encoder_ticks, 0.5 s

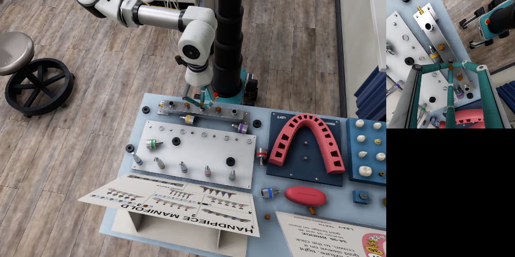R joints 63 29 -83 113 65 -93 -39, 484 -24 69, 1 0 -100, -52 85 0, 10, tips 0 -10 199, 10 6 199, -10 6 199. Torso joints 492. Base. Camera 967 117 868, -42 -17 -89, -22 97 -8
2762,2377,1100,3335,2785,992,1601,10,0,-10,199,10,6,199,-10,6,199,492,0,0,2048

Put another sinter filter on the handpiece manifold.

2760,2377,1099,3333,2787,992,1600,0,0,-5,197,1,1,196,-2,2,196,492,0,0,2048
